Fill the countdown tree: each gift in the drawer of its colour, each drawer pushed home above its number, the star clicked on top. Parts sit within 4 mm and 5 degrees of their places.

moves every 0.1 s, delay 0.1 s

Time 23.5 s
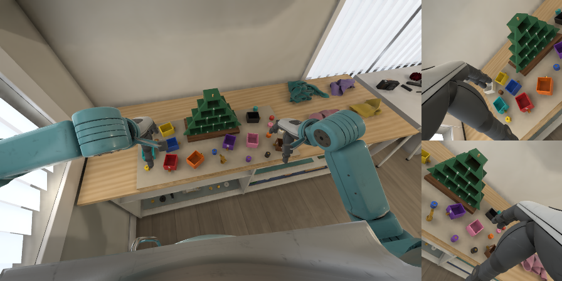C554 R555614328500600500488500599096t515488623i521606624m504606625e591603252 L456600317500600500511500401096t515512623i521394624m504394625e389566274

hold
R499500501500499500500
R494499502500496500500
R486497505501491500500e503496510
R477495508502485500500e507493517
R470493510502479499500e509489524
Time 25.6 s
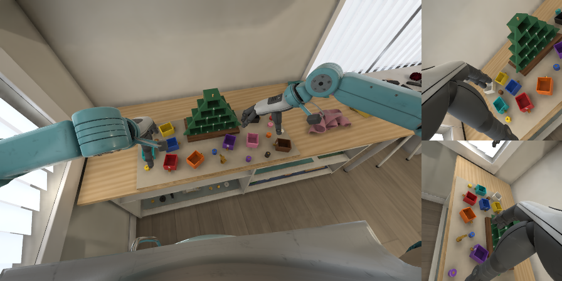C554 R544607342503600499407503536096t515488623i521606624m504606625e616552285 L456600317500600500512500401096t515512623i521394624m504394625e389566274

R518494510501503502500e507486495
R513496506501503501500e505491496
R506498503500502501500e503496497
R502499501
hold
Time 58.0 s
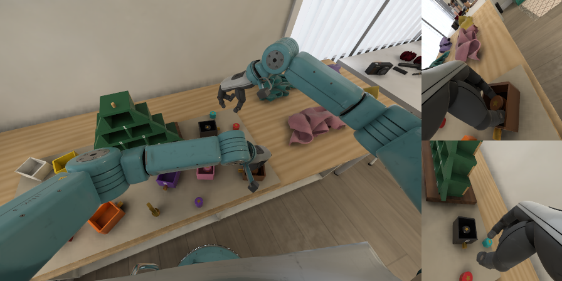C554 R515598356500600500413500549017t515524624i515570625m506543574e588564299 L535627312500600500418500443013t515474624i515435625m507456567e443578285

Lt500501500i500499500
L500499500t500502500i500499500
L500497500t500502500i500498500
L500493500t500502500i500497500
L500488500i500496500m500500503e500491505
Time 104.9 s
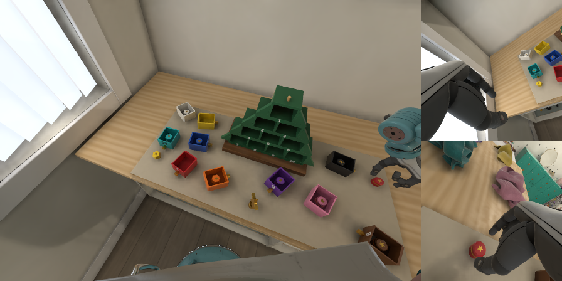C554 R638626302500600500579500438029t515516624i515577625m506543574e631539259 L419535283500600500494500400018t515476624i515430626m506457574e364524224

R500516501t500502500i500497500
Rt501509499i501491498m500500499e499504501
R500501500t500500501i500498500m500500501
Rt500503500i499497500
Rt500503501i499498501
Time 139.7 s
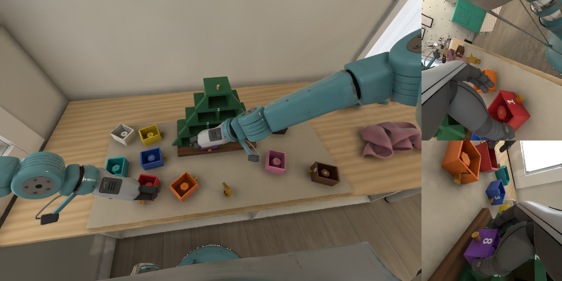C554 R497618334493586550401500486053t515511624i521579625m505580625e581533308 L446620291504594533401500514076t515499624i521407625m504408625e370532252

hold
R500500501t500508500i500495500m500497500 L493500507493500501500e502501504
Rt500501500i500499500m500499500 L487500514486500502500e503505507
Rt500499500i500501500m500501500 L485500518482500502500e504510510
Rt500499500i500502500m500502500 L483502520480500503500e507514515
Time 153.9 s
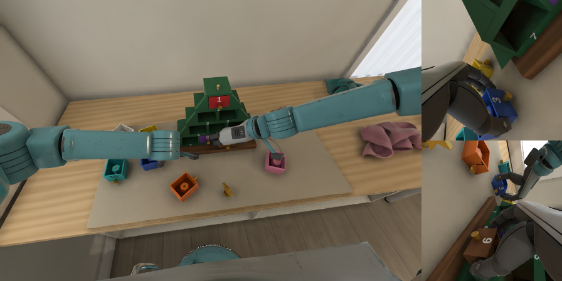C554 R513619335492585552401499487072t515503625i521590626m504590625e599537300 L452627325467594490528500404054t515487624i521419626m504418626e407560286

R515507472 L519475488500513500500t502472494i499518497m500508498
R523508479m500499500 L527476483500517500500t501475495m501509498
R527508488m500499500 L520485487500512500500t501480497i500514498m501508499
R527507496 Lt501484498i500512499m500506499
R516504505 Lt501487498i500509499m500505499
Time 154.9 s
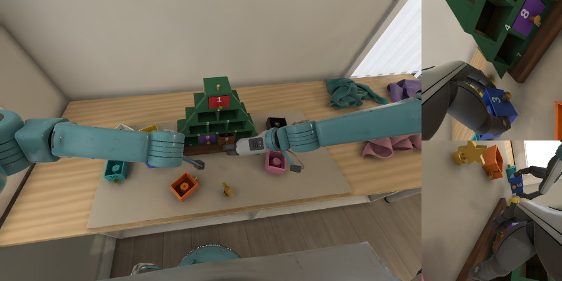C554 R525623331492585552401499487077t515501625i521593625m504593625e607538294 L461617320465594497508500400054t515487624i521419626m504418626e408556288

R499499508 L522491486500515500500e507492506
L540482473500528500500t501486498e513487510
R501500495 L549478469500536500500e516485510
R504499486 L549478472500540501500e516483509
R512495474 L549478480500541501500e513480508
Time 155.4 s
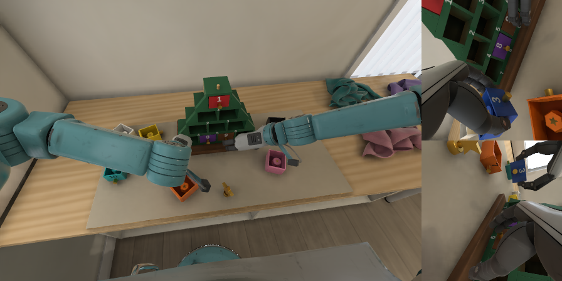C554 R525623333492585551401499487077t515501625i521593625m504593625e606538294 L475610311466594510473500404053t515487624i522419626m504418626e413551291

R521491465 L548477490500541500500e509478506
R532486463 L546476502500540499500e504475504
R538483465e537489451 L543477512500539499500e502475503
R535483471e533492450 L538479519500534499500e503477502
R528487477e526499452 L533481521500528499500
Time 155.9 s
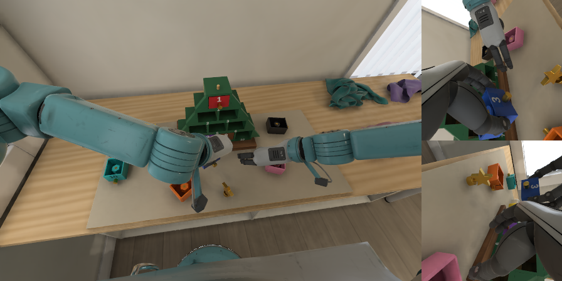C554 R538617316492585552401499488077t515501625i521593625m504593625e622535277 L501598308481593531415500448053t515487624i522419626m504418626e418539294

R517492487e515504467 L527483522500523499500
R506497495 L522486522500518499500
L514491522500512499500
L506495520500506499500
L502498513
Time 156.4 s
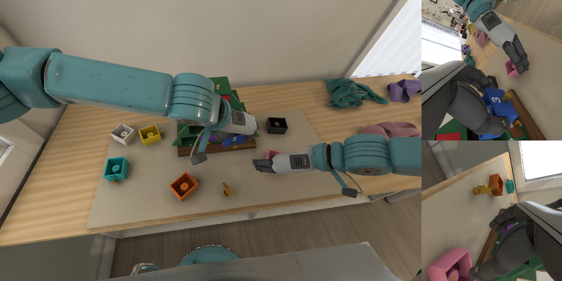C554 R546614310492585552401499487077t515501625i521593625m504593625e629536263 L515590321495593536401500486053t515487624i522419626m504418626e423530295

L500499505501501500500
hold
hold
L499502503503499499500
L499503506505499499500
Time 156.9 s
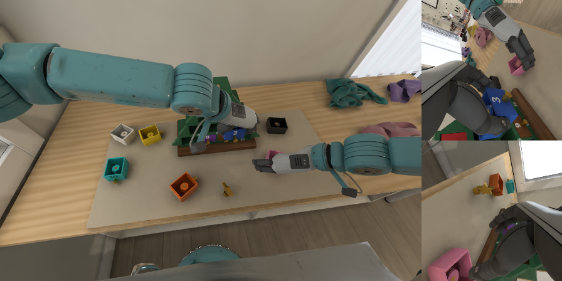C554 R546613310492585552401499487077t515501625i521593625m504593625e629536263 L515590323496593536401500487053t515487624i522419626m504418626e423530296

L498502510
L498500514
L498500518
L498500519
L498500518
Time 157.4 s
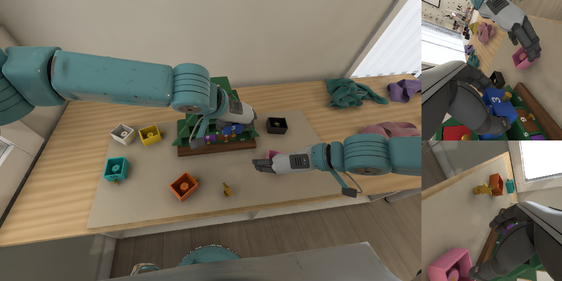C554 R546613310492585552401499487077t515501625i521593625m504593625e629536263 L514591331496591540401502487053t515487624i522419626m504418626e423532296

L498500516
L499500509
Lt502486499i499509499
L500500501
hold
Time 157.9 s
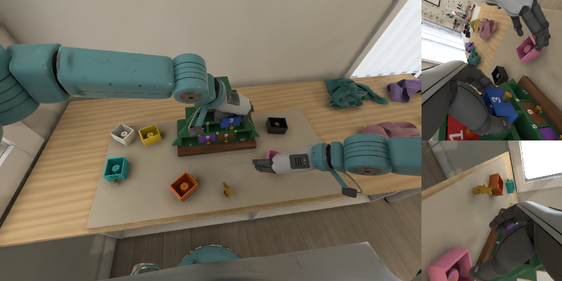C554 R546613310492585552401499487077t515501625i521593625m504593625e629536263 L513591336496591540401502487053t515487624i521419626m504418626e423532296

R501499501499501500500 Lt501489499i500507499m500503499
R506496507494508500500 Lt500496500i500502500m500501500
R512493513488516499500e501500497 L500500501t499500500i500499500m500499500
R516491517483522500500e501502497 Lt500501500i500499500m500499500
R517491518479527502500e500503499 Lt500502500i500498500m500498500
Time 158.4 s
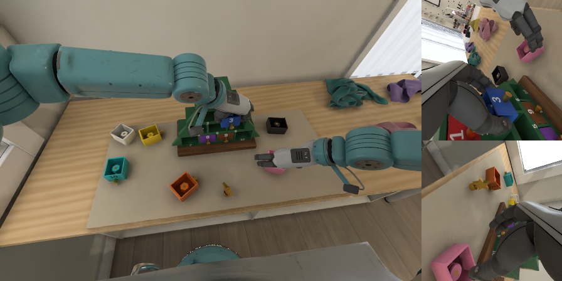C554 R549612313498590544400499499077t515501625i521593625m504593625e629535263 L513591336496591540401501487055t516488625i521418625m504418626e423532296

R518491519478529504500e500505499 Lt500502500i500498500m500497500
R518492518479528506500 Lt500506500i500495500m500495500
R518492517483524507500 Lt499510500i500491500m500491500
R516492515487518506500 L500500497t499508500i500493500m500493500
R510495509493510504500 L502502485
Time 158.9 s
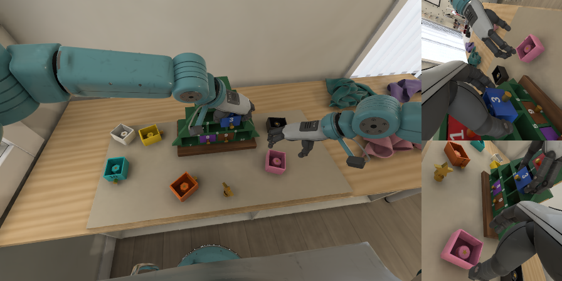C554 R558608320503600507412499547077t515501625i521593625m504593625e629536262 L513591336496591540401502487068t516495625i521411626m504411626e423532296

R503498503498504501500 L502503473e496499499
R500500500 L494505470e488500497
L484507474e480503495
L477508482e475505493
L475507489e475504492
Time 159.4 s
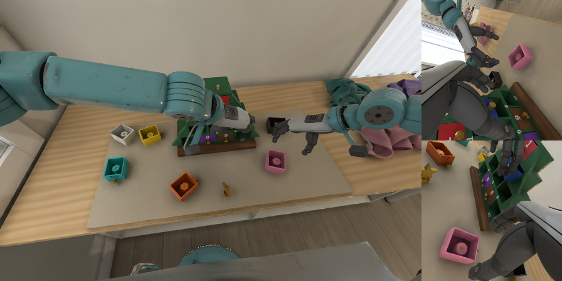C554 R561607323500600500417500555077t515501625i521593625m504593625e629536262 L511593325496591541401502487076t515499625i521408626m504407626e418533295

L483504500e485501495
L493502510e496498499
L498500517e500496500
L498500518e503497501
L498500516e503497501
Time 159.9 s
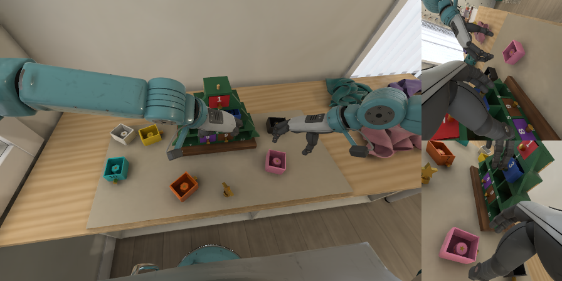C554 R561606322500600500417500555077t515501625i521593625m504593625e629536262 L503595326496591540401502487076t515499625i521408626m504407626e412533292

L498500513
L499499509
L500500503
L501500495
L501501487500498500500
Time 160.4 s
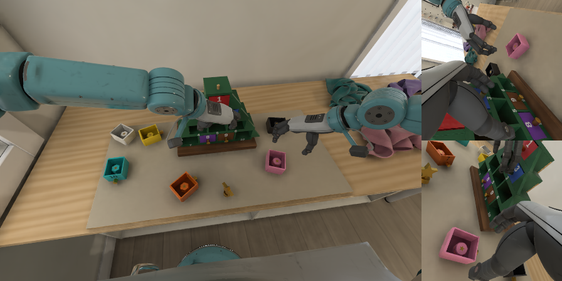C554 R561606322500600500417500555077t515501625i521593625m504593625e629536262 L503594331496591540401502487076t515499625i521408626m504408626e413532293

L498504478500488500500
L495508473499476500500
L492511476499466500500
L489513481499460500500
L488513484499457499500e527521506
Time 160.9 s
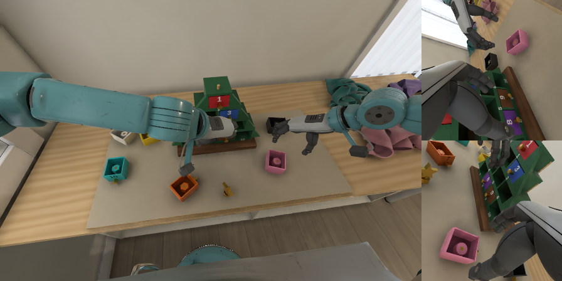C554 R561606322500600500417500555077t515501625i521593625m504593625e629536262 L500598320484592536410501457076t515499625i521408626m504407626e414539293

L487513486498457499500e531518506
L487513488498457499500e532520504
L487514489499457499500e531523501
L487514489499457499500e529520500
L486514488499457500500e528507501
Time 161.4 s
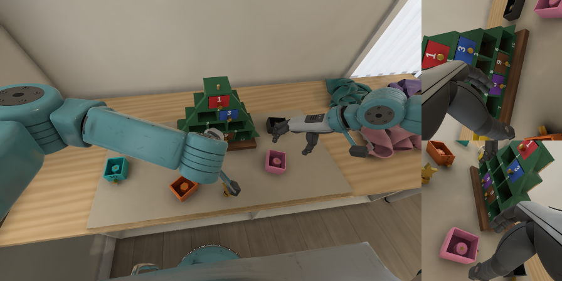C554 R561607322500600500417500555077t515501625i521593625m504593625e629536262 L493604312467593513467502406076t515499625i521408626m504407626e429551295

L485514488499457500500e525496503
L485514489500457499500e521489503
L485517489500459498500e515490502
L485518489500462498500e510496500
L489520491500471499500e505506499
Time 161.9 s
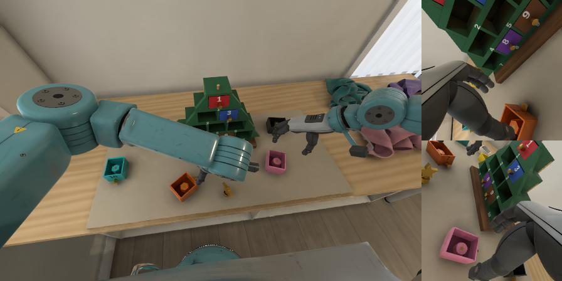C554 R561606322500600500417500555077t515501625i521593625m504593625e629536262 L485612305470594486544501410076t515499625i521408626m504407626e440550296

L493519495500480500500e503512498
L497512498500490500500
hold
hold
hold
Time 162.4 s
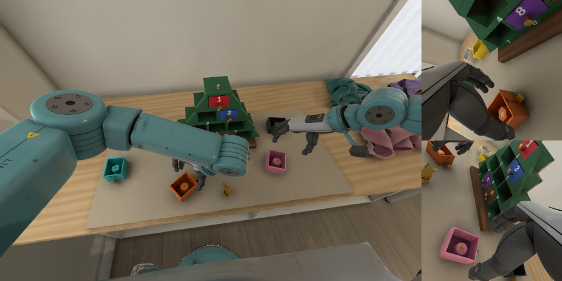C554 R561606322500600500417500555077t515501625i521593625m504593625e629536262 L482620302477595478570500428076t515499625i521408626m504407626e442553296

L500513499t500498500i500502500m500503500e499513496
L500524499t500493500i500508500m500508500e499524493
L500520499t500489500i500512500m500512500
L500510500500500499500t500489500i500510500m500506500
Lt500497500i500505500m500505500
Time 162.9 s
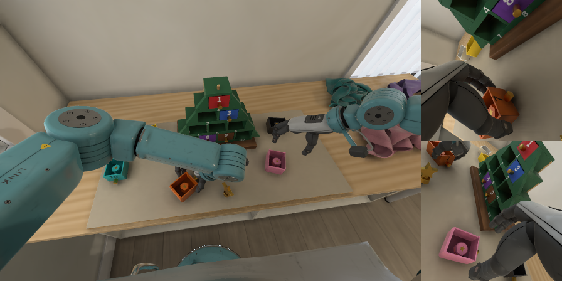C554 R561607322500600500417500555077t515501625i521593625m504593625e629536262 L482627302477595477570500428057t515490625i521419626m504417626e442560294

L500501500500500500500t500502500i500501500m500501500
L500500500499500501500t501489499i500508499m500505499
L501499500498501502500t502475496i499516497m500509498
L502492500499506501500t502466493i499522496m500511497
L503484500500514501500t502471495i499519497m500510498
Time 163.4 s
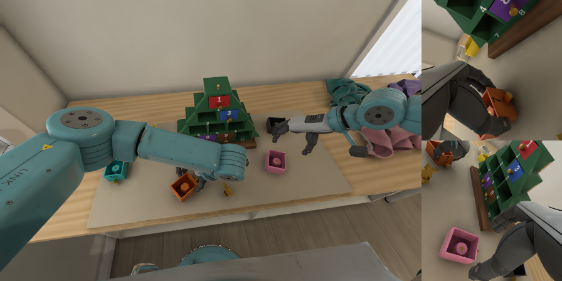C554 R561607322500600500417500555077t515501625i521593625m504593625e629536262 L482627302475594476569500427053t515488624i521421625m504420625e442560294

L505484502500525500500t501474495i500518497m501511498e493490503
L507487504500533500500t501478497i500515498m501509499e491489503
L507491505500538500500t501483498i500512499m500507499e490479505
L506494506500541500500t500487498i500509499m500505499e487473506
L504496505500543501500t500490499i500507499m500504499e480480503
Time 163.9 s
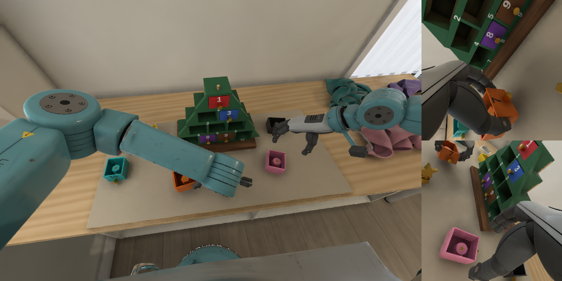C554 R561607322500600500417500555077t515501625i521593625m504593625e629536262 L485620305466594496512500401053t515489624i521421625m504420625e437550296

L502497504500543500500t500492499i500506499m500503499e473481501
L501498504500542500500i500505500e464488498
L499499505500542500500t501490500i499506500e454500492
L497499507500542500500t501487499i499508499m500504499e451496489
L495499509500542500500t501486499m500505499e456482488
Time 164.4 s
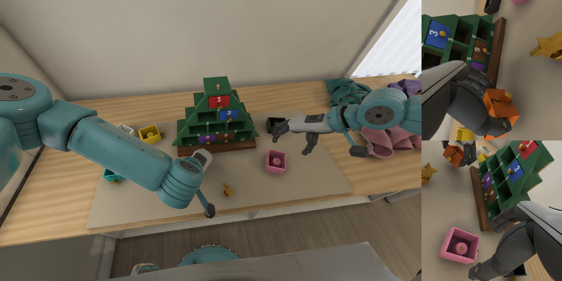C554 R561607322500600500417500555077t515501625i521593625m504593625e629536262 L486619308472593522438500422054t515489624i521421626m504420625e418544294

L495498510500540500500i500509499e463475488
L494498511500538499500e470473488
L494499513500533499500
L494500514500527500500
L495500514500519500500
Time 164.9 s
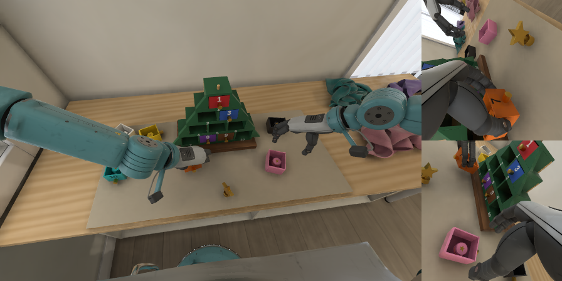C554 R561607322500600500417500555077t515501625i521593625m504593625e629536262 L484618314490593535404500472053t515489624i521421625m504421625e405533289

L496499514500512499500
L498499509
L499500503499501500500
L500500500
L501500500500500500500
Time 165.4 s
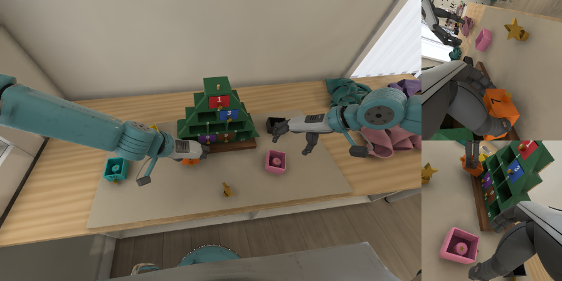C554 R561607322500600500417500555077t515501625i521593625m504593625e629536262 L482618319496593536401500487053t515489624i521421625m504421625e405528289

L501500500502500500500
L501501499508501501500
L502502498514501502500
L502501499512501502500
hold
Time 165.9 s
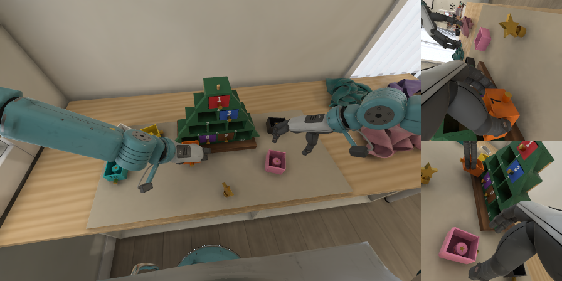C554 R561607322500600500417500555077t515501625i521593625m504593625e629536262 L483619319494588548401500488053t515489624i521421625m504421625e403533288

L500500500501500500500
L500500500
hold
L499500503502499499500
L498501505503499498500
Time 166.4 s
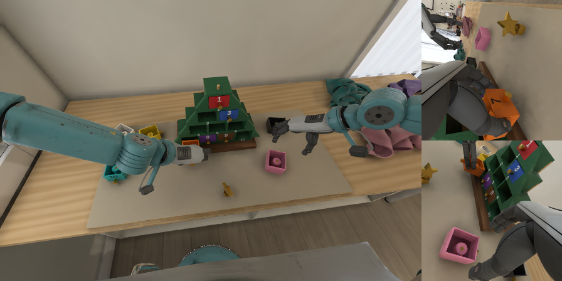C554 R561607322500600500417500555077t515501625i521593625m504593625e629536262 L483618319495586551401501488053t515489624i521421625m504421625e401536288

L498501510
L498501515
L498500518
L498500519
L498500519e507493504
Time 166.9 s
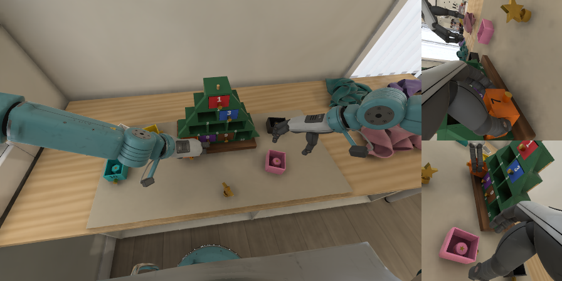C554 R561607322500600500417500555077t515501625i521593625m504593625e629536262 L482619326495585552401502487053t515489624i521421625m504421625e401536288

L498500516
L499500510
L500500503
Lt500487499i500507499m500504500
hold
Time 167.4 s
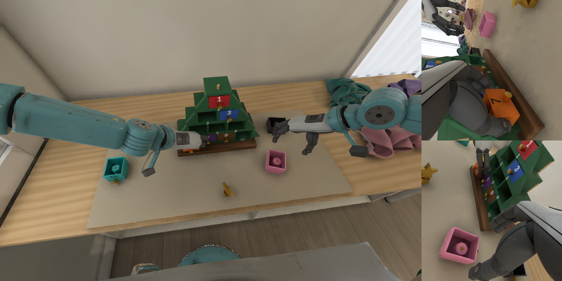C554 R561606322500600500417500555077t515501625i521593625m504593625e629536262 L481618332495585552401502487053t515489624i521421625m504421625e404534289

R501500499500502500500 Lt500491500i500506500m500503500
R503499497501511499500 Lt500497500i500502500m500501500
R506498494503522497500 L500500501t500501500i500499500m500500499
R507496493504531496500 Lm500499500
R506496494504535495500 Lt500501500i500498500m500498500
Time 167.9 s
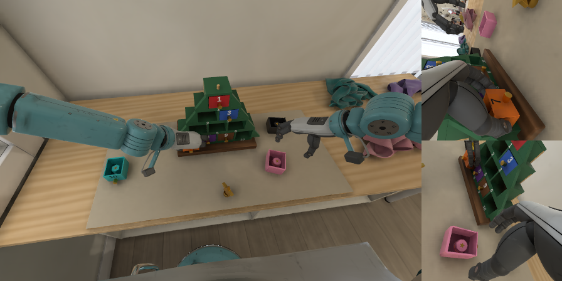C554 R563606321504600502430501572077t515501625i521593625m504593625e631537259 L481618332495585552401502487056t515491624i522420626m504420625e404534289

R506496496503538494500 Lt500502500i500497500m500497500
R506496497503541494500 Lt500505500i500493500m500492500
R507497497503542494500 Lt501509500i500489500m500489500
R507498498502542493500 Lt500506500m500490500
R507500500500542492500 L501502489m500493500
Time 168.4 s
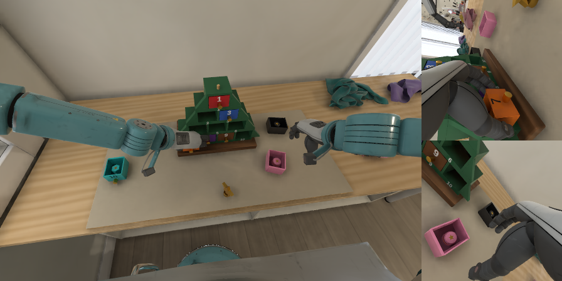C554 R567604318517599499504500600077t515501625i521593625m504593625e625537271 L481618332495585552401502487075t515499625i522409626m504409626e404534289

R506503502498542492500e466497552 L501505475m500498500
R505505504496542493500e463496547 L495507469t500499500m500501500
R504506506495542493500e463499540 L486508472
R501507507494542494500e463494535 L478508480
R498508507494542495500e460485532 L474507487
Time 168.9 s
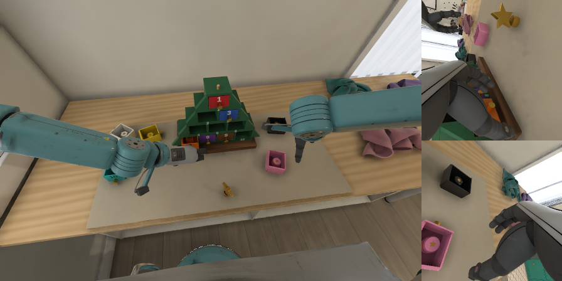C554 R570606319521596480567501574077t515501625i521593625m504593625e611537290 L478622320495585552401502487076t515499624i522408626m504407625e398539285

R496506508494542495500e464486526 L480505497
R496506507494542496500e468495520 L490502507
R495507507493541498500e474500515 L496500515
R494507506493540499500e481507510 L498500518
R486509508494534500500e480514510 L498500517
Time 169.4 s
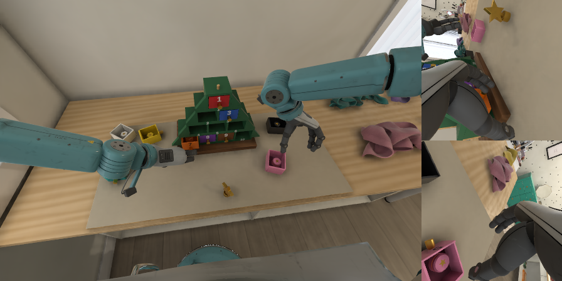C554 R567609322502591458600500506077t515501625i521593625m504593625e593532303 L470623322495585552401502487076t515499624i522408626m504408625e391539281

R478514510496524501500e476517510 L499499515
R479520509498512501500 L499500510
R485524506
R493519503500501500500 L500500497
L501499490
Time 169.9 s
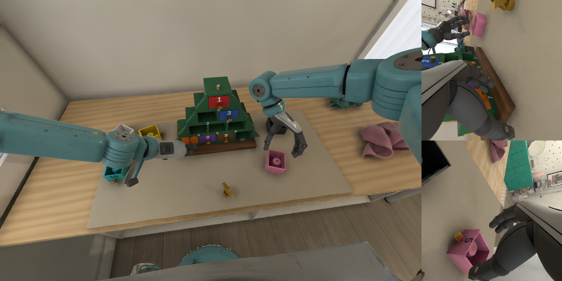C554 R558619326488588454597500476077t515501625i521593625m504593625e582542308 L470623327495585552401502487076t515499624i522408626m504408625e394538282

R500501500 L503494481
L503487475
R500500500 L503480478
L502476485
L501482493
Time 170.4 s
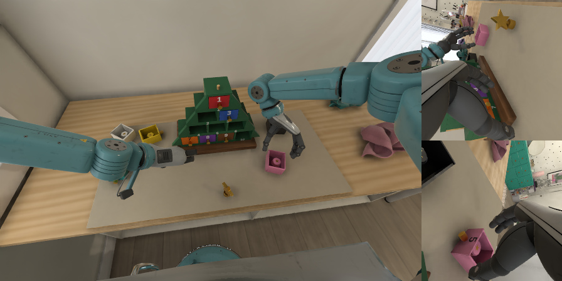C554 R557620326488588454597500475077t515501625i521593625m504593625e581543308 L471617317495585552401502487076t515499624i522408626m504408625e391536280

hold
L500499500
hold
hold
R508499494505500499500
R519498486511500497500
